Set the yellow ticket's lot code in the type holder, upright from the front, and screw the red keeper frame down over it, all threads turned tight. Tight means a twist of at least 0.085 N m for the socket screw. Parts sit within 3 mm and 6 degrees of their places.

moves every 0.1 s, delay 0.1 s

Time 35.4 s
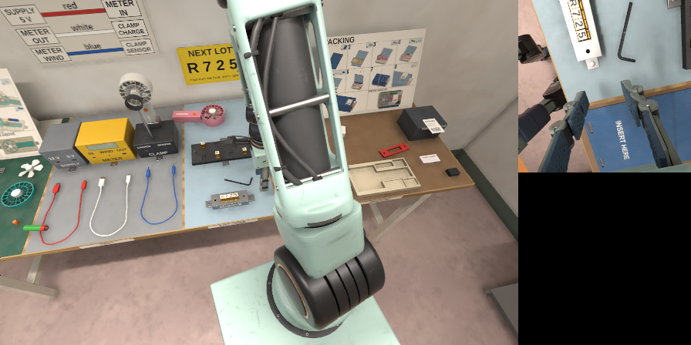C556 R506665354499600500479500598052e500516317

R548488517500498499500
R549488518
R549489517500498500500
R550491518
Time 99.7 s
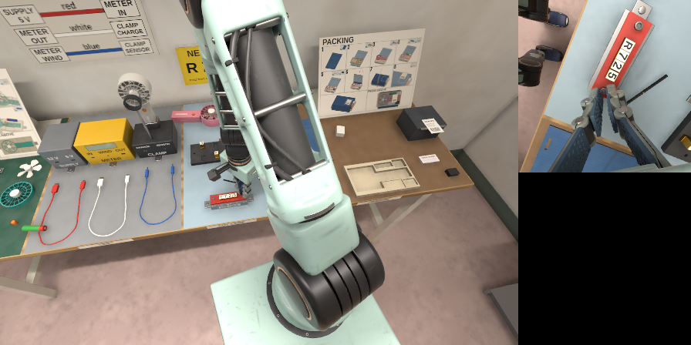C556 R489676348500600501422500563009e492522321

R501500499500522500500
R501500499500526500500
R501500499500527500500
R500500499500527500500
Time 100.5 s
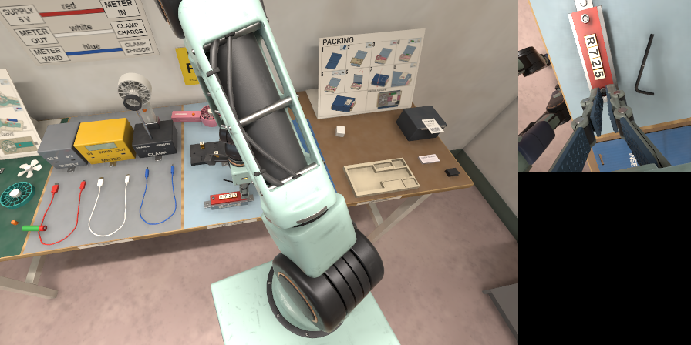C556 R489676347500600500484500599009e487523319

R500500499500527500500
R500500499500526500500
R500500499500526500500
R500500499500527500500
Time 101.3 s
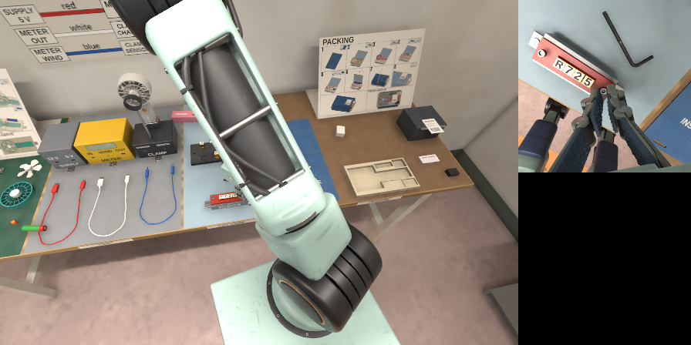C556 R489676346500600500552500585009e480524315

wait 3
R501501500
hold
hold
R501501500500480500510
R501501501500460499506
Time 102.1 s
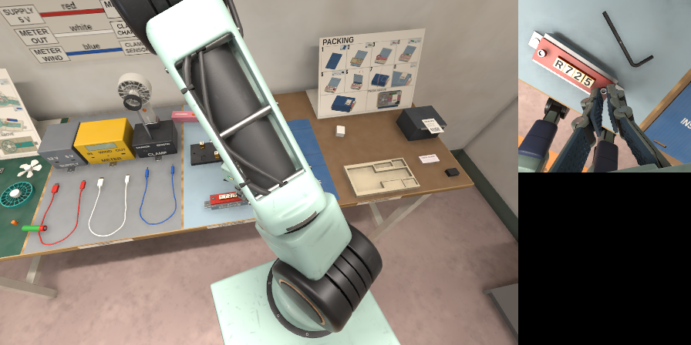C556 R489676346500600500552500586009e480524315

R500500503500454499500
R499500503500453500500
R499500503500454500500
R500500502500453500500
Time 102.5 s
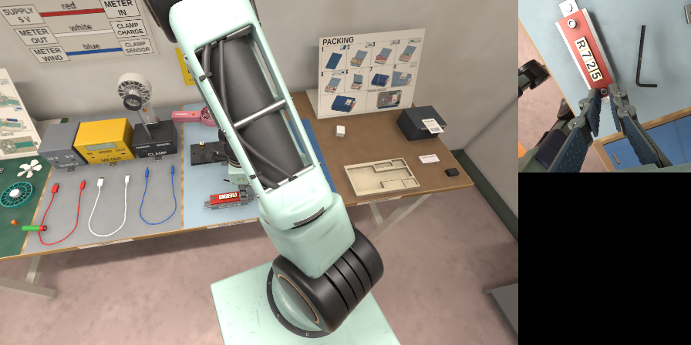C556 R489676347500600500488500599015e486523318

R499500501500453500500
R499500501500457500485
R499500501500473500500
hold
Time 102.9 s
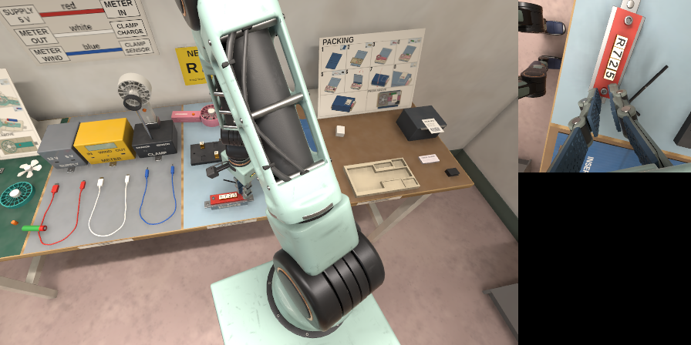C556 R489676348500600500428500569014e492522321

hold
hold
R500500500500500499500
R500500500500502499500
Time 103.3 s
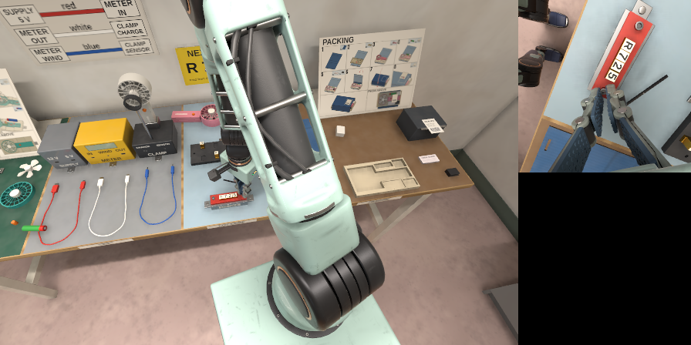C556 R489676348500600500422500563008e492522322

R501500500500512500500
R501500499500522501500
R501500499500526500500
R501500499500527500500
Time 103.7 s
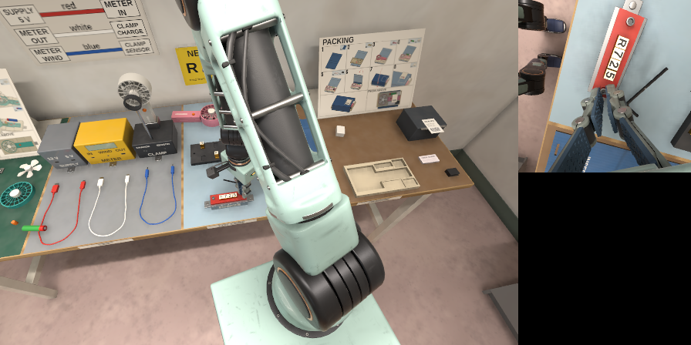C556 R489676348500600500434500575008e491522321

R501500499500526500500
R501500499500526500500
R501500499500527500500
R500500499500527500500
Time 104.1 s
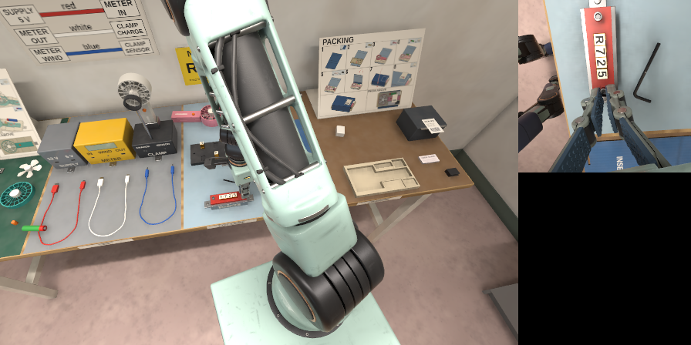C556 R489676347500600500469500595008e488523319

R500500499500527500500
R500500498500526500500
R500500498500526500500
R500500499500527500500
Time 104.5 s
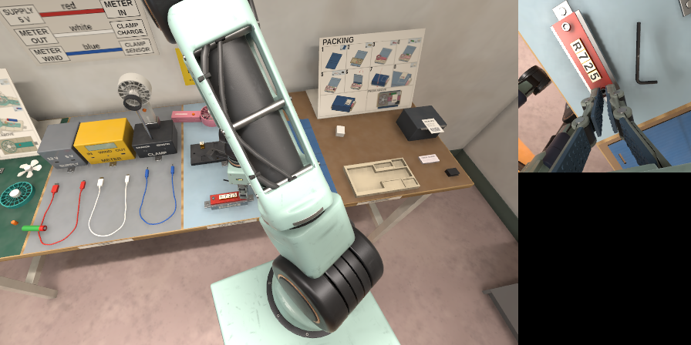C556 R489676347500600500510500600008e484523317

R500500499500527500500
R500500499500525500500
R500500499500515500500
R500500499500505500500
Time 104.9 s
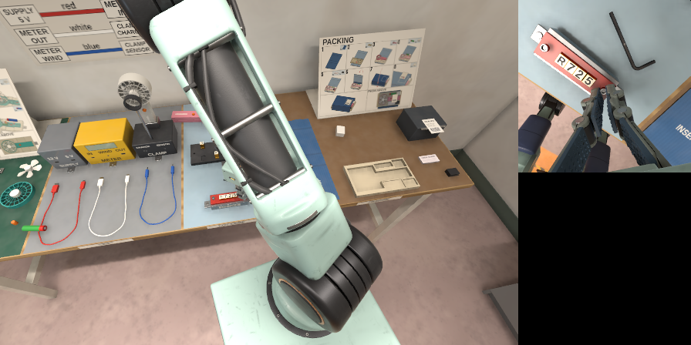C556 R489676346500600500548500588008e480524315

R500500500500500500500
hold
hold
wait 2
R500500500500505500500
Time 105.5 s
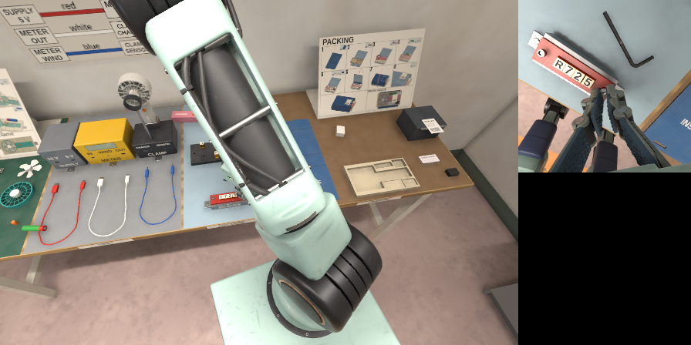C556 R489676346500600500551500586008e480524315

R500500499500510500500
R500500500500508500500
hold
R500500500
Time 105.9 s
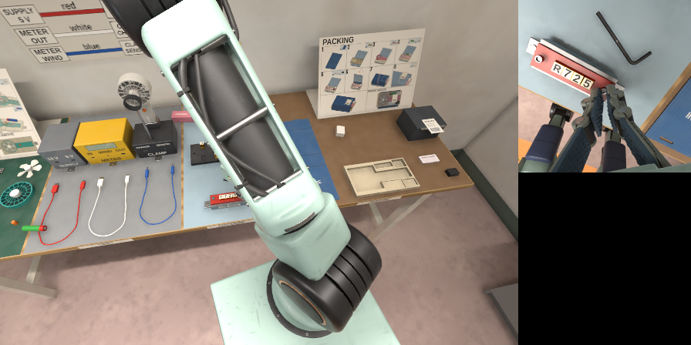C556 R489676346500600500559500581008e479525314

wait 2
R500500500500503500500
R500501500500505500500
R500501500500504500500
hold
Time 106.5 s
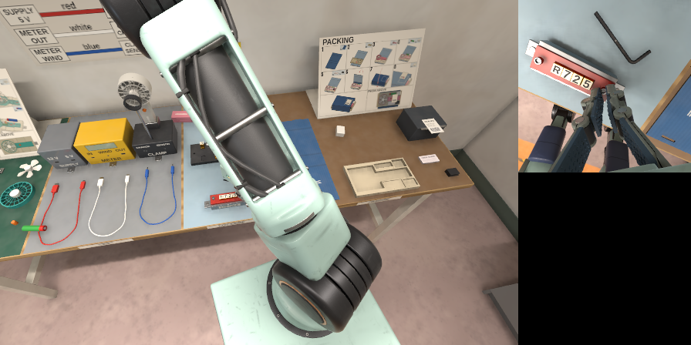C556 R489676346500600500562500579008e478525314

hold
R500501500500501500510
R500501500500500500509
hold
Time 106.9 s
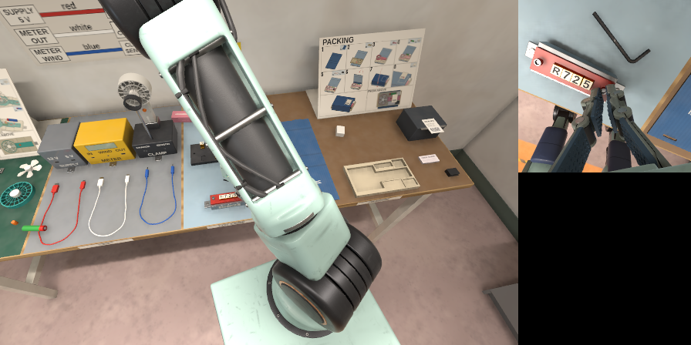C556 R489676346500600500563500578009e478525314

hold
R500497500
R500492499
R497489499500498500503
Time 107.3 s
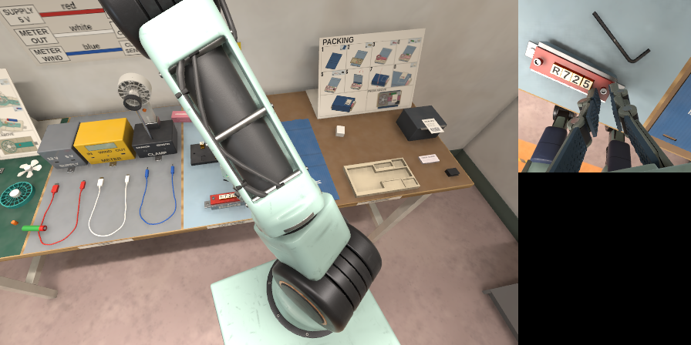C556 R489676346500600500563500578017e478525314

R492491499500493500500
R487495499500487500500
R483499498500483500500
R481500497500482500500
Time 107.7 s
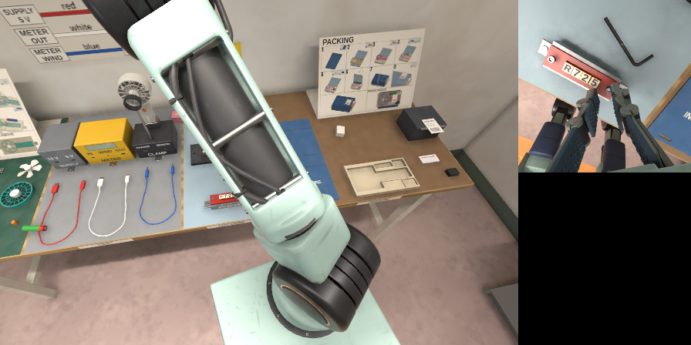C556 R486672346500600500554500584020e477522309

R481501497500482500500
R481501497500481500500
R481500498500482500500
R481500497500482500500
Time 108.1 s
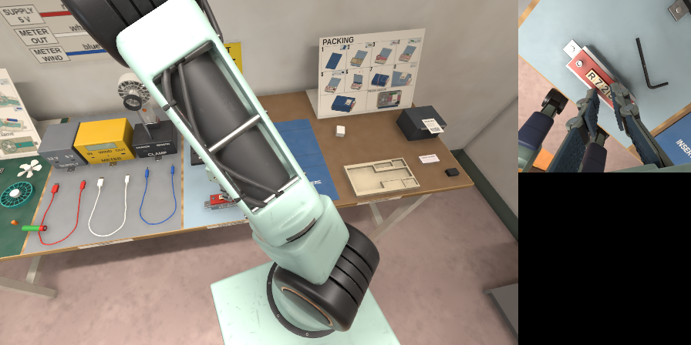C556 R477672344500600500529500596020e475523307

R481500497500481500500
R481500497500481500500
R482501497500482500500
R484501498500485500500
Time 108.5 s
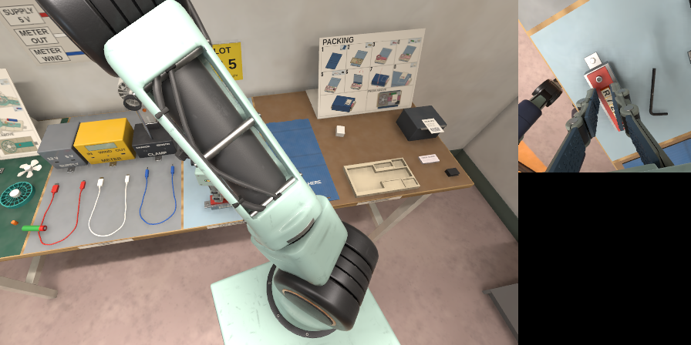C556 R470672343500600500504500600020e472523305

R489500499500490500500
R494500499500494500500
hold
hold
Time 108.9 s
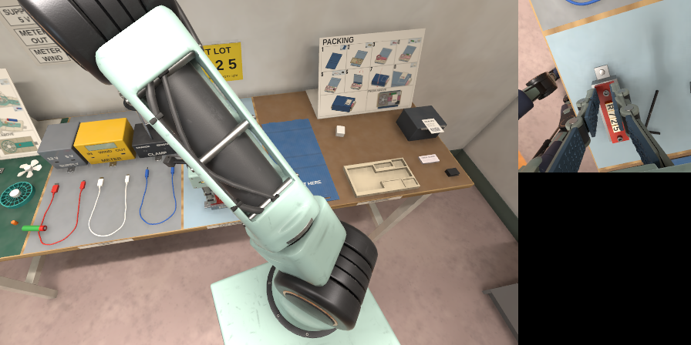C556 R464673342501600500483500599020e471524303

hold
R499500500500476501497
R499501499500452501500
R500503499500445500500
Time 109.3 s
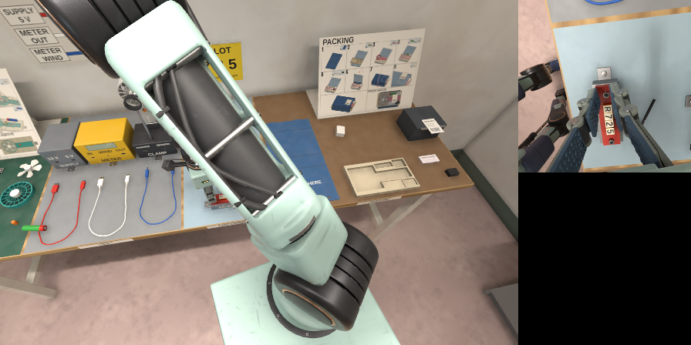C556 R464673342500600500458500591017e472523305

R500506497500449500500
R500507498500468500500
R501506499
R500504500500499500497
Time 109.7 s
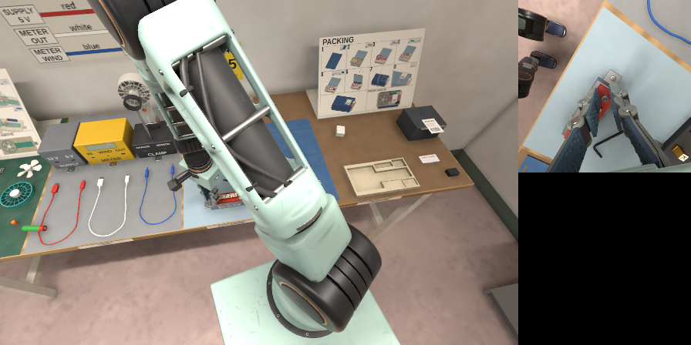C556 R464675341500600500414500551017e477523311

R500501500500504500483
R499500501500524500500
R497499502500546501500
R497499503500555501500
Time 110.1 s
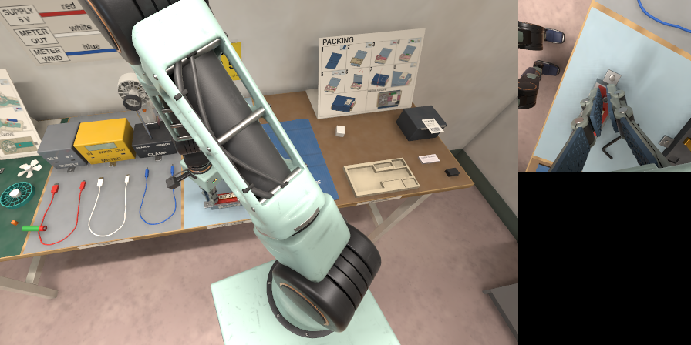C556 R464676342500600500429500570009e476524311

R498499504499557500500
R499499504499556500500
R500499504500556500500
R501500503501556500500
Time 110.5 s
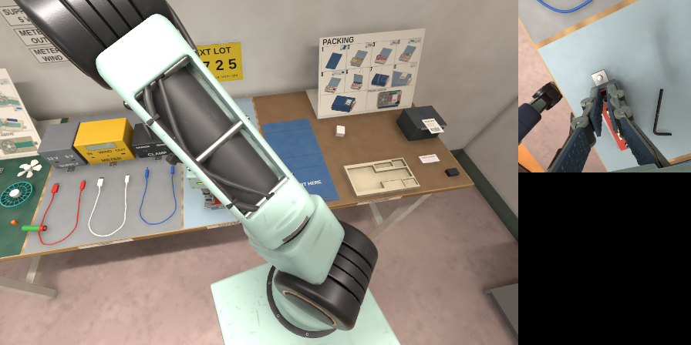C556 R463676343499600499497501600009e469527306

R501499503501552500500
R501499502500532500500
R500499500500507499510
R499499499501478499506
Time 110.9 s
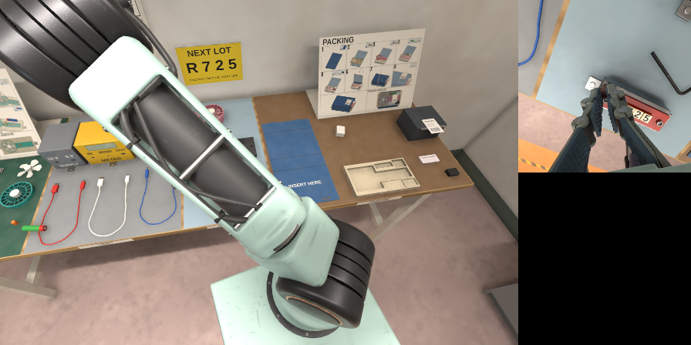C556 R463676344499600500563501578009e463529301

R499500497500454500500
R500501497500444500500
R500500497501444500500
R500499496501445500500
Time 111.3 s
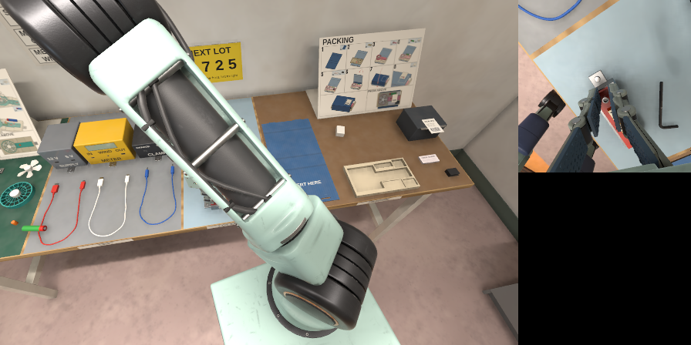C556 R463676343499600500511500599015e467527304

R501500496500444500500
R502500498500444499500
R502500498500448499500
R501500498500467500500
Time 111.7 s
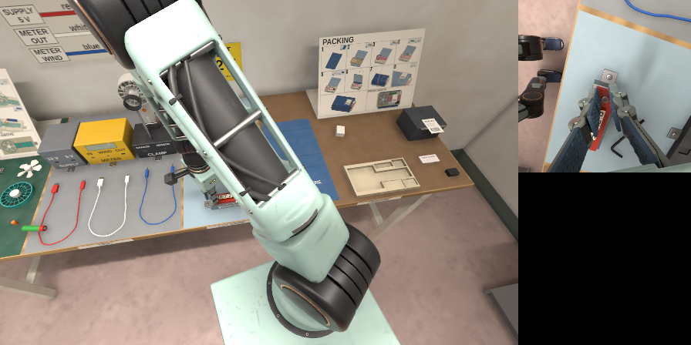C556 R464676342500600500425500567015e474525310

R500500500500493501485
R499500501500523500500
R499500502499546500500
R497500503499554501500
